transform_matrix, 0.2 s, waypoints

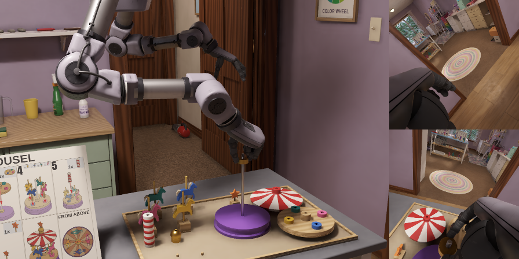R 321 -290 207, -7 32 -94, 99 11 -3, 14, tips 14 25 124, 22 63 126, 5 45 63, -12 43 56, -28 40 51. L 359 351 311, 7 0 -100, -100 -2 -7, 96, tips 15 12 123, 26 -105 124, 5 -106 125, -16 -106 122, -40 -102 103. Base. Camera 139 -1402 612, 4 96 -28, 100 -5 -2
right matrix: -0.094 0.993 -0.065 0.321 0.940 0.110 0.323 -0.290 0.328 -0.031 -0.944 0.207; gripper: 0.014; thumb: 0.014 0.025 0.124; index: 0.022 0.063 0.126; middle: 0.005 0.045 0.063; ring: -0.012 0.043 0.056; little: -0.028 0.040 0.051
left matrix: 0.017 -0.997 0.074 0.359 -1.000 -0.017 -0.003 0.351 0.005 -0.074 -0.997 0.311; gripper: 0.096; thumb: 0.015 0.012 0.123; index: 0.026 -0.105 0.124; middle: 0.005 -0.106 0.125; ring: -0.016 -0.106 0.122; little: -0.040 -0.102 0.103
base: 0.000 0.000 0.000

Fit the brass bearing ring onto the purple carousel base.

right matrix: -0.094 0.993 -0.065 0.321 0.940 0.110 0.322 -0.290 0.327 -0.031 -0.944 0.174; gripper: 0.000; thumb: 0.017 0.039 0.121; index: 0.021 0.051 0.122; little: -0.027 0.039 0.052
left matrix: 0.017 -0.997 0.074 0.359 -1.000 -0.017 -0.004 0.351 0.005 -0.074 -0.997 0.311
